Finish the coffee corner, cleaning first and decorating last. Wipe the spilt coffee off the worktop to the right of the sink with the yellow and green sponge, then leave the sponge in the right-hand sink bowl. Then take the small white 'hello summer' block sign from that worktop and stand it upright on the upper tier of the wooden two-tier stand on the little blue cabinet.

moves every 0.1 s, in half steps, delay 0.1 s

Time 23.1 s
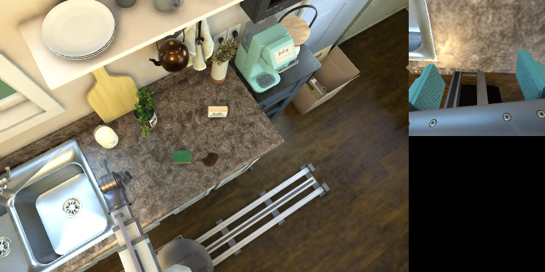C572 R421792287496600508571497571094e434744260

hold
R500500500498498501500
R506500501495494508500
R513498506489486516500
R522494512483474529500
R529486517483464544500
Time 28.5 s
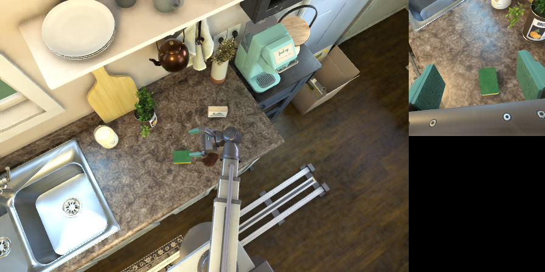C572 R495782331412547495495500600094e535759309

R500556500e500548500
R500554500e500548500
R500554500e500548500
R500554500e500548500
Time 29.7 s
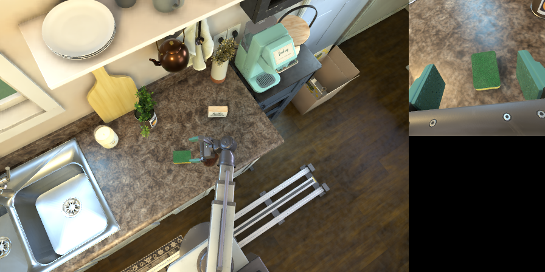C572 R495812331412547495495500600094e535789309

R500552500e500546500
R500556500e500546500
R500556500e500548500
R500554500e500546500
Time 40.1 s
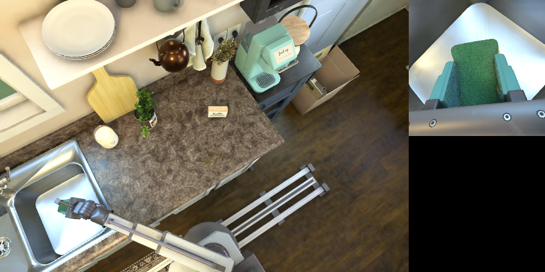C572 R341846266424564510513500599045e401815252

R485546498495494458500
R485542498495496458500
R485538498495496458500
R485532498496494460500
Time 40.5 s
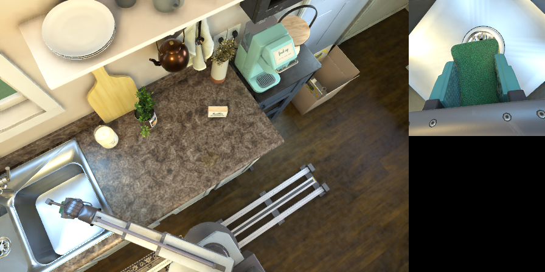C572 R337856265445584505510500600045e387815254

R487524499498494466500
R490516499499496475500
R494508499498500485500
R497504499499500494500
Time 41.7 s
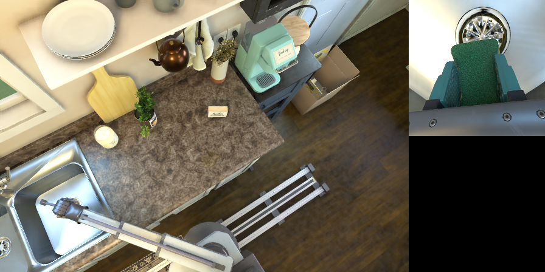C572 R335867265469595502506500600045e373820256

R500560500e497548499
R500560500e500548500
R500558500e500546500
R500550500e504546500
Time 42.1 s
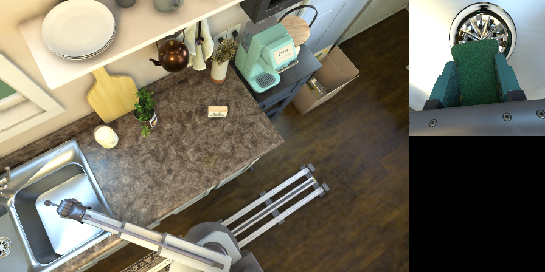C572 R334877265470595502506500600045e373830256

R501534502e506536499
hold
hold
R497498499
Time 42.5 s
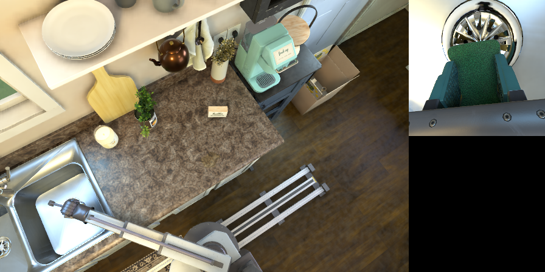C572 R335884265469595502506500600045e373838256

hold
hold
R498500501500500500531
hold
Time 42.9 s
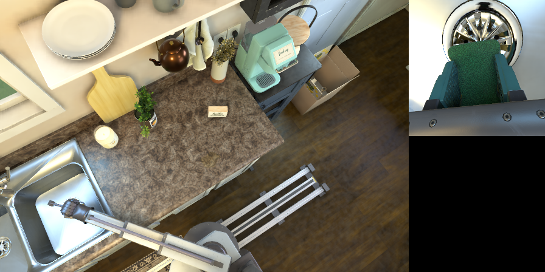C572 R335884265469595502506500600045e373837256

hold
hold
hold
hold
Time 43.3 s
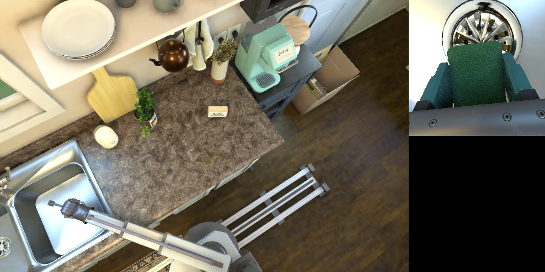C572 R335884265469595502506500600065e373837256

hold
hold
hold
hold
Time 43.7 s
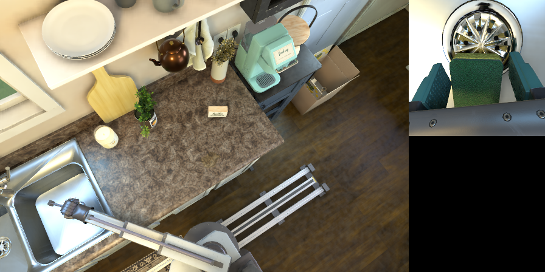C572 R335884265469595502506500600076e373837256

R500496500
R500488500e499488498
R500476500e499476498
R500464500e499464498
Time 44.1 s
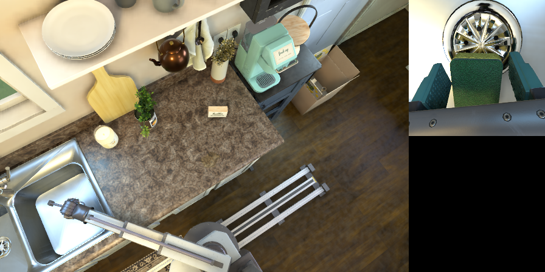C572 R335883265469595502506500600076e373836256

R500452500e502458499
R500442500e506454499
R500438500e506452499
R500442500e503452498
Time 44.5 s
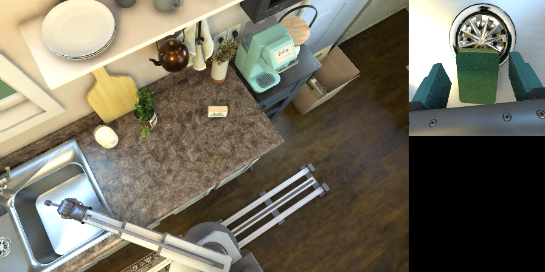C572 R335874265468595502506500600076e373828256

R500440500e502452499
R500442500e502452499
R500440500e502454499
R500442500e502454499
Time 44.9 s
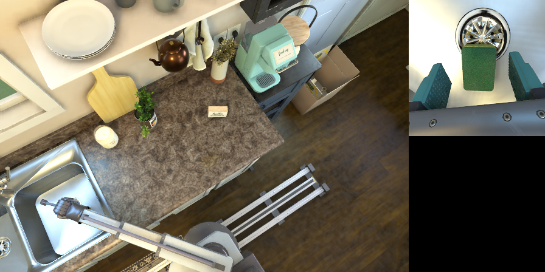C572 R335864265468595502506500600076e374818256

R500442500e502454499
R500442500e502452499
R500442500e502452499
R500442500e502452499
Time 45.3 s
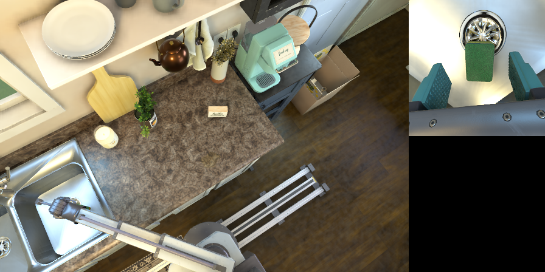C572 R335854265468595502506500600076e374808256

R500442500e502452499
R500448500e497452499
R500460500e496458500
R500478500e497476499
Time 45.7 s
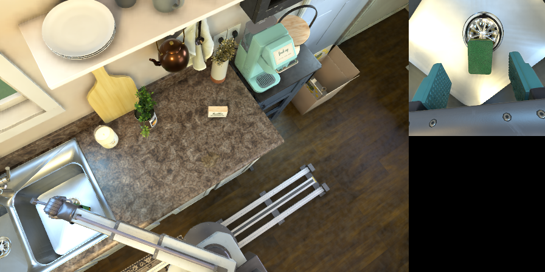C572 R335844265468595502506500600076e374798256

R500494500
hold
hold
hold
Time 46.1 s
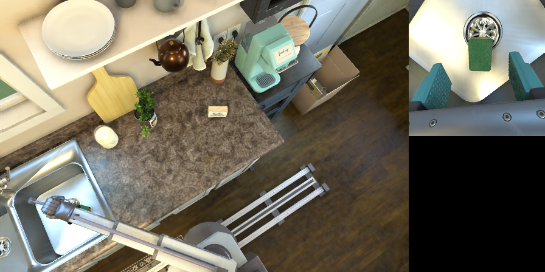C572 R335841265469595502506500600076e373795256

R522492517501504513500
R544482536504508526500
R563474548505512535500
R565470551504512537500
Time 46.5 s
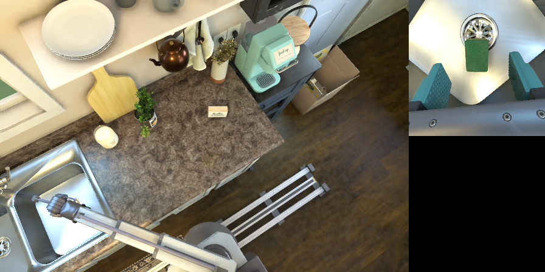C572 R339840268461592504509500600076e381795258

R570468555506512539500
R576464561507510538500
R585466565506502532500
R589470567504494526500
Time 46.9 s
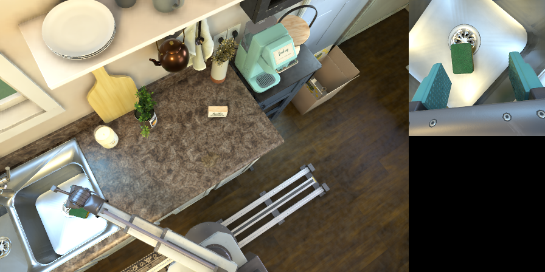C572 R353834279439579511517500599076e405795263

R592476568503490520500
R594480567502486515500
R595482565501484513500
R594482567501486513500
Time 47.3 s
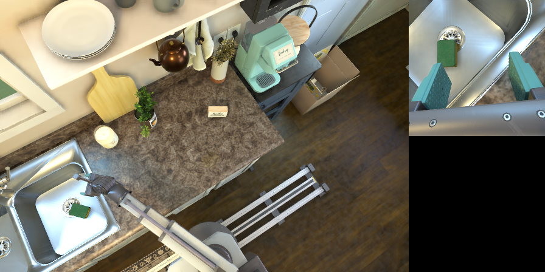C572 R371828293427568508511500599076e427795274

R591482566501486513500
R586482562501488513500
R575484552500490512500
R559488541500492507500
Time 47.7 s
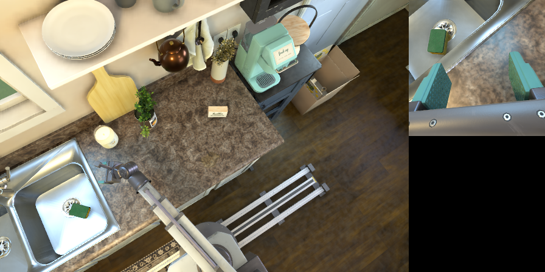C572 R390825306420561501501500600076e446795287

R531494523
R510498508500498500500
hold
hold
